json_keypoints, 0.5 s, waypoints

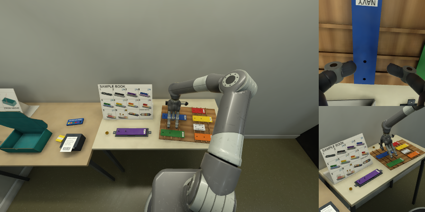R 635 51 64, -1 0 -100, -100 8 1, 54, tips 0 -40 163, 30 123 158, 0 37 165, -30 124 157. Base. Camera 17 156 900, 65 0 -76, 1 -100 0
{"arm": {"points": [635.8, 50.1, 184.5, 671.4, 47.7, 64.1, 597.9, 53.4, 64.8], "thumb": [0.0, -39.8, 162.5], "index": [30.3, 123.3, 158.3], "middle": [0.0, 37.4, 164.8], "ring": [-30.3, 124.3, 157.0]}, "base": [0.0, 0.0, 0.000]}

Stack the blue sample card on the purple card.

{"arm": {"points": [648.0, 21.0, 182.4, 683.7, 17.6, 62.1, 610.5, 24.2, 62.6], "thumb": [0.0, -40.0, 163.2], "index": [30.3, 125.1, 156.9], "middle": [0.0, 37.9, 164.8], "ring": [-30.3, 124.4, 157.3]}, "base": [0.1, 0.0, 0.000]}
